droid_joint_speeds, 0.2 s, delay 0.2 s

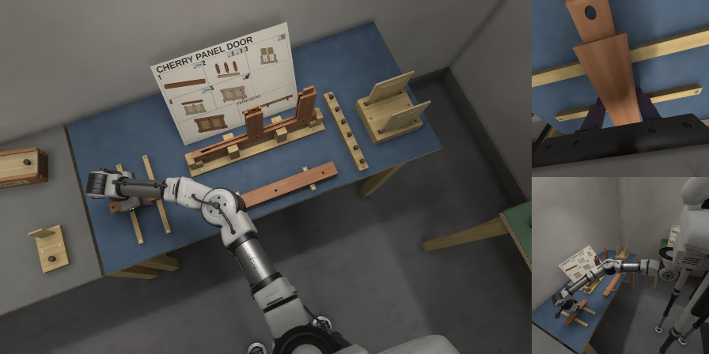R joints -3 86 -104 58 86 -89 153, 793 288 25, 1 -26 -96, 100 0 0, 50. Torso joints 682. Base. Camera 390 23 1228, 26 -10 -96, -35 -94 0

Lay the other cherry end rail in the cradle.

[0.09, 0.20, 0.18, 0.16, 0.08, -0.27, -0.47, 0.64, -0.004, 0.000, 0.000, 0.00]
